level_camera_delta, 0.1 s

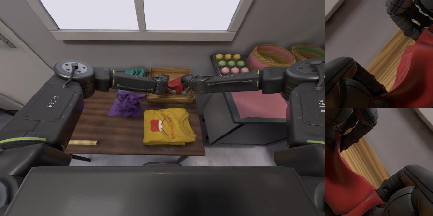R 134 504 482, 0 95 31, -36 -29 89, 0, tips 14 34 103, 19 45 105, 3 46 104, -10 41 102, -23 42 92. L 19 505 485, 0 95 31, -25 30 -92, 0, tips 14 -32 104, 18 -44 106, 4 -42 105, -11 -39 102, -23 -39 91. Base. Head 0 58. Camera 1338, 0 85 53, 100 0 0

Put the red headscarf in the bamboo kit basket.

R500505497496500500500t500513495i498490496m500497498r500500500l500500500 L500505498496500500500t501483493i498512495m500504497r500499500 E500500
